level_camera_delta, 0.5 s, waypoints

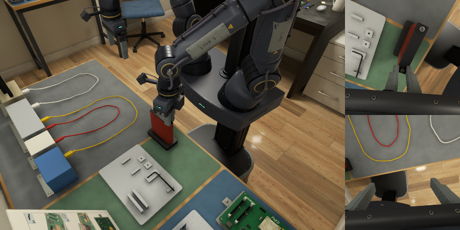R -211 462 793, 0 100 0, -57 0 82, 110. L -14 563 514, 0 100 0, 48 0 88, 14. Base. Camera 699, -1 72 69, 100 1 0

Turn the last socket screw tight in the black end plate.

R500500500500500500500 L499501500500363500500 B500500500
